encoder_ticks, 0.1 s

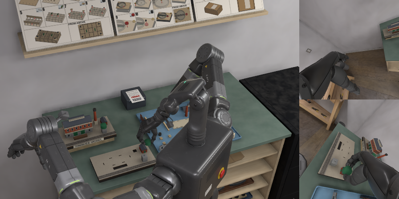R joints -49 130 7 125 -1 -8 97, 362 -249 101, 1 -1 -100, 71 71 0, 25, tips 15 26 125, 23 66 126, 6 67 126, -9 41 58, -20 39 53. L joints 5 119 25 101 113 -76 22, 381 395 501, 0 0 -100, -100 0 0, 96, tips 15 12 123, 21 -106 124, 4 -106 125, -13 -107 122, -28 -104 102. Torso joints 393. Base. Camera -453 952 1454, 45 -66 -60, -82 -57 1
1494,3528,2130,3468,2036,1957,3150,25,15,26,125,23,66,126,6,67,126,-9,41,58,-20,39,53,2106,3405,2329,3198,3331,1185,2303,96,15,12,123,21,-106,124,4,-106,125,-13,-107,122,-28,-104,102,393,0,0,2048

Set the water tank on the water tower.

1459,3569,2180,3495,1980,1961,3173,11,15,36,123,23,62,125,6,61,124,-10,41,58,-20,39,54,2106,3404,2329,3198,3332,1185,2303,96,15,12,123,21,-106,124,4,-106,125,-13,-107,122,-28,-104,102,393,0,0,2048
